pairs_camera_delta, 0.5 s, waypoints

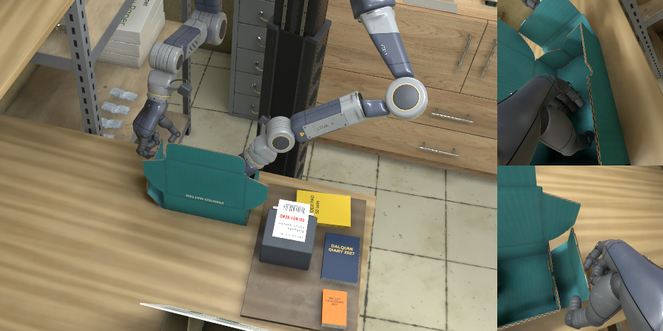R -216 -38 1665, 27 72 64, -75 58 -33, 28, tips 16 17 107, 16 75 107, 6 44 74, -10 40 66, -22 39 60. L -52 70 1698, -6 74 67, 100 0 10, 39, tips 13 -19 124, 20 -74 124, 4 -73 125, -12 -75 122, -27 -76 109. Base. Camera 2174, 6 -67 -74

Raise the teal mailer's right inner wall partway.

R: position x=+61 y=+14 z=-6 rotation rx=-4.0 ry=-12.9 rz=+3.8 grip=+2 thumb thumb_x=+0 thumb_y=+0 thumb_z=+0 index index_x=+0 index_y=+3 index_z=+1 middle middle_x=+0 middle_y=+0 middle_z=+0 ring ring_x=+0 ring_y=+0 ring_z=-1 little little_x=+0 little_y=+0 little_z=+0 | L: position x=+3 y=+10 z=+10 rotation rx=+0.0 ry=+0.4 rz=-0.2 grip=-15 thumb thumb_x=+2 thumb_y=-6 thumb_z=+0 index index_x=+0 index_y=+3 index_z=+0 middle middle_x=+0 middle_y=+0 middle_z=+0 ring ring_x=+0 ring_y=+0 ring_z=+0 | base forward=+0 left=+0 turn_left=+0.0
